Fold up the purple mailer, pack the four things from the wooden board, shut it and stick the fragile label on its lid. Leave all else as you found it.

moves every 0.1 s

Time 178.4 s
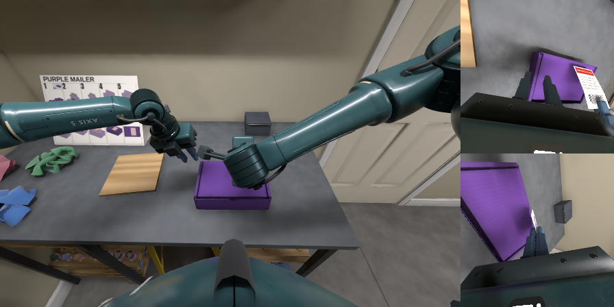C543 R506585341501567574501426567000e572512308 L469591350525594523597474499026e392532297 E501543

hold
hold
hold
hold
R500507500
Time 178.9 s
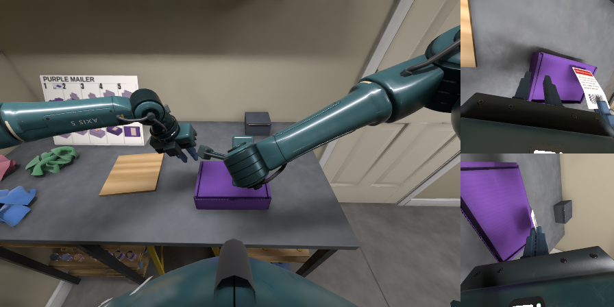C543 R506585342501567574501426567000e572512308 L469591350526594523597474499026e392532297 E501543

R499515499
R499520493
R499521487 L502500501
R500525485 L518501504499500502500
R500526489e490515505 L535502507498500503500e534495524
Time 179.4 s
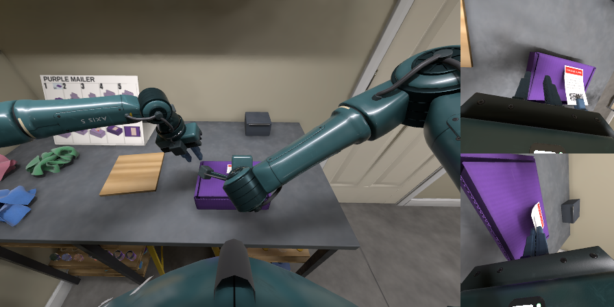C543 R506597336501567574501426567000e569519311 L475592351524595522597476499026e395532299 E501543

R501517495 L544503509498500504500e542495527
R500506498 L544503509498501504500e546496525
L543504508498501504500e548500522
L543505508498500504500
L542511506498500504500
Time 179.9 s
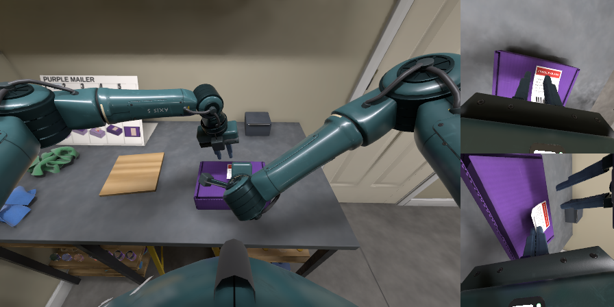C543 R506600335501567574501426567000e567522311 L499594356517597517599483499026e420531312 E501543

L537519503499501503500
L523524501500501502500
L507527500
L500522500
L499515500
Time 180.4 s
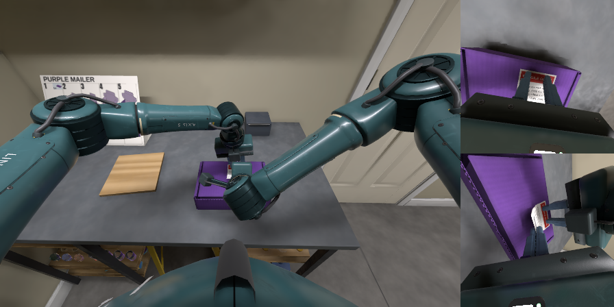C543 R506600336501567574501426567000e567522311 L507606356514598516599486499026e433537314 E501543

L500510500
L499511500
hold
L499511500
hold
hold
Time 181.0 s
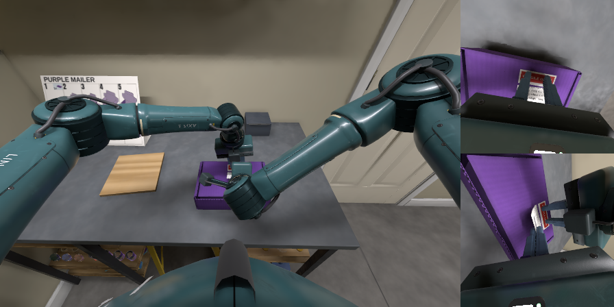C543 R506600336501567574501426567000e567522312 L507606356514598517599486499026e433537315 E501543

R500501497499500500514
R500502497
R500502497
R500499497 L500511500
R500492491
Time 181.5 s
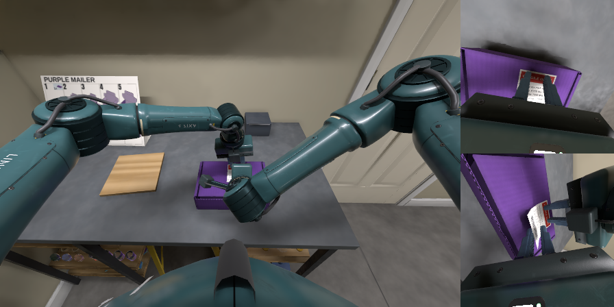C543 R506600335501567574501426567014e566522312 L507606356514598517599486499026e433538315 E501543

R502484484500500500516
R515485484
R528489488 L500510500499500499500
R535491492498500501500 L500503500
R535491495496499502500e543484483 L499497498498500501500
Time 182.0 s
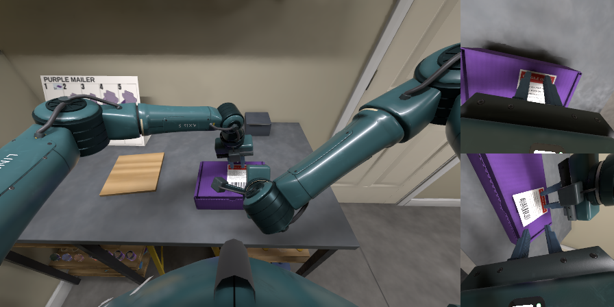C543 R514593327501567574501426567030e577517308 L507606356514598517599487499026e433537315 E501543

R535491498492499503500 L499494487493500507500
R534490498487499505500 L500495476489501512500
R534490499485498506500 L501503482492501510500
R533490500485498507500e559497453 L500511494
R532490501485498507500e552508452 L499511500
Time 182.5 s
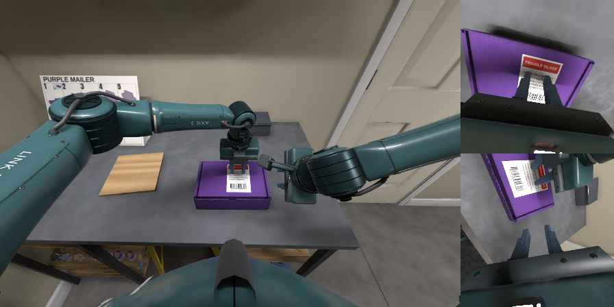C543 R535587326491582556505444583030e608510288 L507607349500600505600500499026e439537315 E501543

R532490501485498507500e543511454 L500507500
R533490501485498507500e534515458
R534490501485498506500e527517463 L499505500
R533489501485498506500 L499500500
R530489501486498507500 L499494498
